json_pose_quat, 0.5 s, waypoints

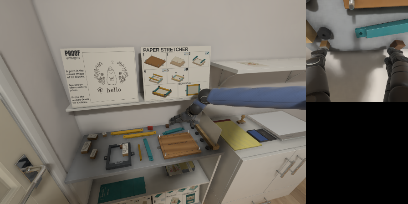R 839 -468 46, 57 -4 -82, 16 99 6, 152, tips 0 -93 177, 15 91 178, -15 90 178. Base. Head -16 28. Camera 143 -33 643, 85 -23 -47, -27 -96 0
{"arm": {"position": [0.839, -0.468, 0.046], "rotation": [0.301, 0.086, 0.950, 0.005], "gripper": 0.152, "thumb": [0.000, -0.093, 0.177], "index": [0.015, 0.091, 0.178], "middle": [-0.015, 0.090, 0.178]}, "base": [0.000, 0.000, 0.000], "head": [-0.271, 0.485]}

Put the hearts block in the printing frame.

{"arm": {"position": [0.840, -0.433, 0.047], "rotation": [0.298, 0.089, 0.950, 0.014], "thumb": [0.000, -0.091, 0.177]}}
